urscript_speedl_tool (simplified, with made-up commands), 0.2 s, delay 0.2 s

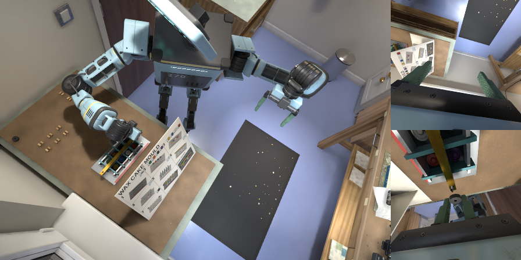R -123 1025 432, 27 86 42, -84 0 54, 27. L 433 695 392, -17 94 -29, 86 0 -52, 110. Base. Camera 1974, 16 90 40, 98 -18 0

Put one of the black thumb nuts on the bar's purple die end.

right: speedl(in_tool([0.012, -0.007, 0.013, 0.00, 0.00, 0.00]), a=5)
right: rq_move(221)
left: speedl(in_tool([0.000, 0.000, 0.000, 0.00, 0.00, 0.00]), a=5)
left: rq_move(0)
set_base([0.000, 0.000, 0.00])
